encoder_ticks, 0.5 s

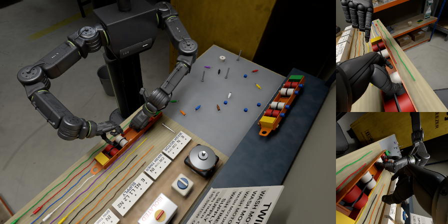R joints 82 73 -85 86 138 -68 -112, 513 -327 971, 41 25 -88, -27 95 14, 31, tips 13 10 105, 13 69 106, 5 37 62, -8 33 55, -18 32 50. L joints 83 -7 -95 60 114 -57 -7, 450 -207 910, -44 1 -90, -27 95 14, 31, tips 12 -9 104, 13 -69 105, 5 -36 62, -8 -34 55, -18 -33 50. Torso joints 692. Base. Camera 1012 -421 1748, -50 35 -79, 57 82 1
2976,2880,1083,3029,3615,1269,777,31,13,10,105,13,69,106,5,37,62,-8,33,55,-18,32,50,2997,1972,969,2732,3343,1401,1972,31,12,-9,104,13,-69,105,5,-36,62,-8,-34,55,-18,-33,50,692,0,0,2048

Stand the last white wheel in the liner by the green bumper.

2976,2880,1083,3029,3615,1269,777,31,13,9,105,13,69,106,5,37,62,-8,33,55,-18,32,50,3049,1983,1007,2764,3350,1360,2016,31,12,-9,104,13,-68,105,5,-37,61,-8,-34,55,-18,-33,50,692,0,0,2048
